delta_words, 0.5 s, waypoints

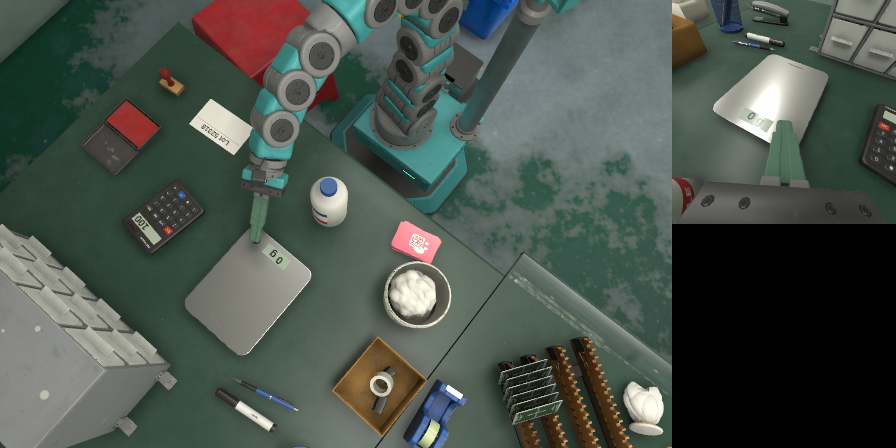R -161 1013 229, -21 62 -76, -96 0 27, 0. Camera 1060, 0 97 24, 100 0 0

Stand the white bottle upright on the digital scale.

R right 1 up 7 away 3 tipaway 0 open 1
